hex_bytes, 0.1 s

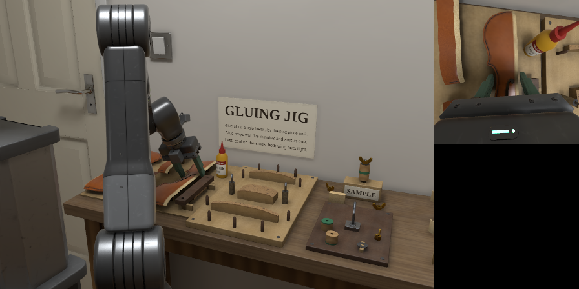R -81 478 1175, 33 90 28, 91 -22 -35, 58. Base. Camera 507, 0 31 95, 100 1 0

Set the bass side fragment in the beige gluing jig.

8008008008008008007A0800800800
